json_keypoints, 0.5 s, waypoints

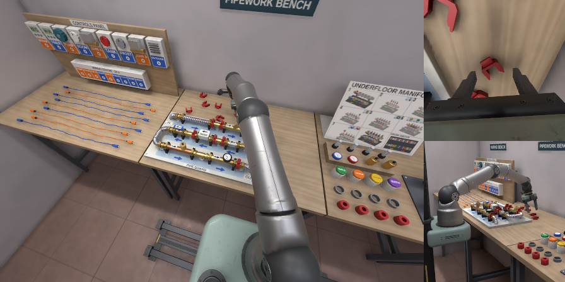R 739 213 43, 16 -22 -96, 99 8 15, 69. Base. Camera 3 170 708, 57 16 -81, 27 -96 0
{"arm": {"points": [719.5, 239.1, 158.1, 694.8, 209.2, 36.1, 782.5, 216.4, 49.0]}, "base": [0.0, 0.0, 0.000]}

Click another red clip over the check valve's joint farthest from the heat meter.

{"arm": {"points": [696.6, 277.9, 123.9, 703.8, 194.4, 30.7, 766.3, 229.9, 31.5]}}
